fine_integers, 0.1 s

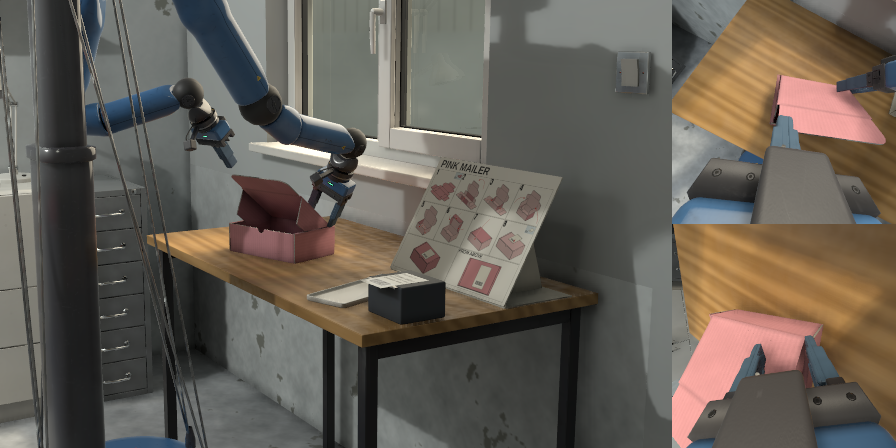R 557 -6 864, -8 48 -87, 44 -77 -47, 58. L 368 131 1002, 58 15 -80, 25 -97 0, 0. Base. Camera -854 -2113 1312, 56 81 -18, 82 -57 0
55731,-585,86353,-25582,-6143,-545,5800,36764,13075,100211,-28830,-3603,-9662,0,0,0,0

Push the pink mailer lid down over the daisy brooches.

55654,-640,85221,-25499,-6140,-544,5975,38103,7736,100023,-29386,-3789,-8062,0,-1,2,1
